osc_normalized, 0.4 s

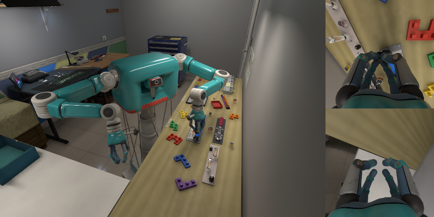R 424 -403 168, 45 -13 -88, 20 -95 24, 22, tips 0 -18 123, 17 0 123, 0 17 123, -18 0 123. L 438 66 107, 17 -10 -98, -57 -82 -2, 6, tips 0 9 122, 10 0 122, 0 -10 122, -9 0 122. Base. Camera 960 -577 745, -68 51 -52, 61 79 -2

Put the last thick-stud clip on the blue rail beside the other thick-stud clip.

[0.000, 0.000, 0.000, 0.000, 0.000, 0.000, 0.65, 0.000, 0.000, 0.000, 0.000, 0.000, 0.000, 0.000, 0.000, 0.000, 0.000, 0.000, 0.000, -0.146, 0.188, -0.089, 0.034, 0.160, 0.375, 1.00, 0.000, 0.000, 0.000, 0.000, 0.000, 0.000, 0.000, 0.000, 0.000, 0.000, 0.000, 0.000, 0.000, 0.000, 0.000]
